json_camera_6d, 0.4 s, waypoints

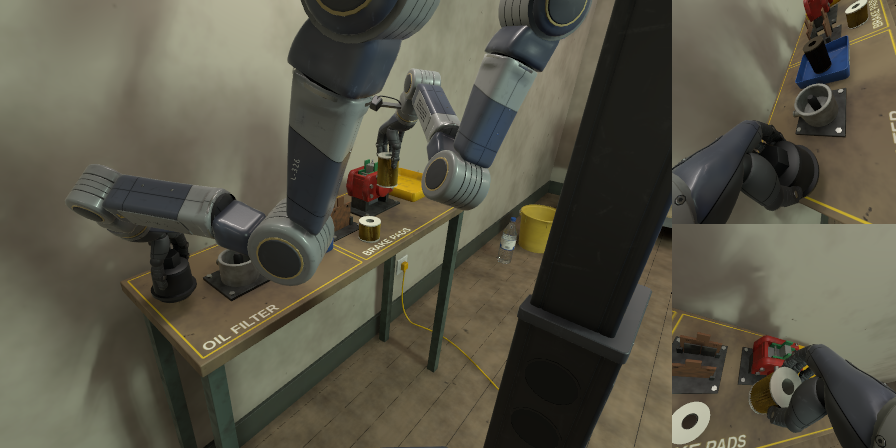R 144 -176 1044, 0 89 45, -33 -42 84, 50, tips 15 14 124, 22 80 126, 4 80 126, -13 73 122, -28 75 110. L -322 93 743, -1 90 44, -7 44 -90, 64, tips 15 -10 124, 21 -88 126, 4 -89 125, -12 -82 121, -27 -84 109. Base. Camera 496, 0 -90 -44
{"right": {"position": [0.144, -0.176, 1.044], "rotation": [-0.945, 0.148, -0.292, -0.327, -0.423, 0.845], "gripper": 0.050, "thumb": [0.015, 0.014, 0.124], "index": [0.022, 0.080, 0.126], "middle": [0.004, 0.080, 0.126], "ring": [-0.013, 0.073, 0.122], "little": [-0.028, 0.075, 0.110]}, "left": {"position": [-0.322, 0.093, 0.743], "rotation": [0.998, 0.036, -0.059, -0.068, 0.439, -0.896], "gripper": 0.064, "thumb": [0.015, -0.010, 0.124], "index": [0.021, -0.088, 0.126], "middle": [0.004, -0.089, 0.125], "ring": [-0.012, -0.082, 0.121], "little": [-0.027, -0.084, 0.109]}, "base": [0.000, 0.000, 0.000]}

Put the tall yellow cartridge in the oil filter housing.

{"right": {"position": [0.027, -0.134, 0.959], "rotation": [-0.817, 0.251, -0.519, -0.576, -0.363, 0.732], "gripper": 0.036, "thumb": [0.017, 0.045, 0.117], "index": [0.020, 0.061, 0.123], "middle": [0.004, 0.068, 0.123], "ring": [-0.013, 0.073, 0.122], "little": [-0.028, 0.075, 0.110]}, "left": {"position": [-0.322, 0.092, 0.743], "rotation": [0.998, 0.036, -0.059, -0.068, 0.439, -0.896], "gripper": 0.049, "thumb": [0.016, -0.043, 0.118], "index": [0.020, -0.070, 0.124], "middle": [0.005, -0.078, 0.124], "ring": [-0.012, -0.078, 0.122], "little": [-0.027, -0.084, 0.109]}, "base": [0.000, 0.000, 0.000]}
